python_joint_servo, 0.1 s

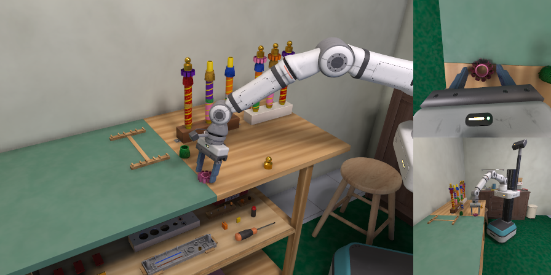R joints -14 70 57 14 43 130, 782 216 801, 15 21 -97, 81 -59 0, 66. Torso joints 531. Base. Camera 498 1214 1547, 24 -83 -50, -96 -28 1
arm.servo_j([-0.241, 1.216, 0.994, 0.248, 0.742, 2.270])
arm.gripper.move(0.066)
torso.move(0.531)
base.move(0.000, 0.000, 0.000)

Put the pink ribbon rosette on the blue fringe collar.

arm.servo_j([-0.243, 1.227, 0.983, 0.248, 0.742, 2.273])
arm.gripper.move(0.043)
